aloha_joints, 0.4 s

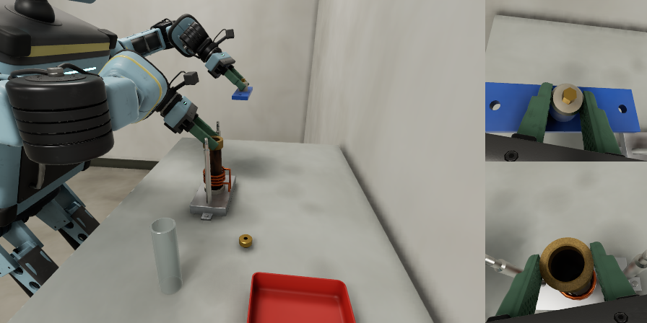R joints 112 19 -91 123 -138 93 93, 485 -2 1014, 72 11 -69, 16 -99 0, 49. L joints 148 66 -114 130 -119 59 64, 529 264 1105, 75 -13 -65, -18 -98 -1, 29. Torso joints 433. Base. Camera 628 -630 1251, -10 90 -42, 99 11 1
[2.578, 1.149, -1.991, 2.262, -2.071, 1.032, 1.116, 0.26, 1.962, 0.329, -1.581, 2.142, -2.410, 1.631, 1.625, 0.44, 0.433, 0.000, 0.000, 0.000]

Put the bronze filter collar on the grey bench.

[2.579, 1.151, -1.990, 2.265, -2.071, 1.033, 1.116, 0.00, 2.006, 0.330, -1.513, 2.144, -2.333, 1.658, 1.598, 0.35, 0.433, 0.000, 0.000, 0.000]
